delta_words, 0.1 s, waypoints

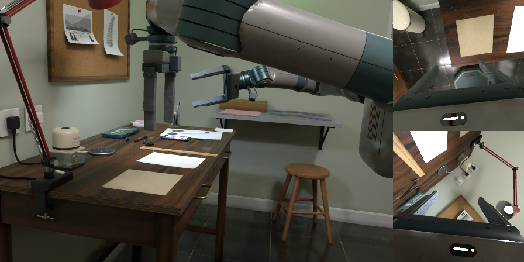R -2 79 1279, -95 24 -18, -8 -77 -64, 128. L -83 129 836, 0 100 0, 22 0 97, 128. Base. Camera 1072, 1 18 98, 100 -5 0

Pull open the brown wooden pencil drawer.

R right 12 down 90 away 2 tipnear 23 cw 19 tipright 30 L left 1 down 1 near 1 tipaway 0 B500500500
